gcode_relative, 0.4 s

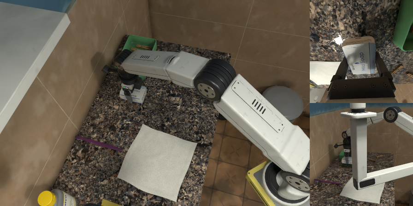R 646 245 978, 0 0 -100, 70 -71 0, 61. Camera 96 375 1834, 47 -18 -86, -47 -88 -7

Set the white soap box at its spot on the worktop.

G91 G1 X-10.1 Y-9.4 Z-0.2 A0.0 B0.0 C0.0 S50.9
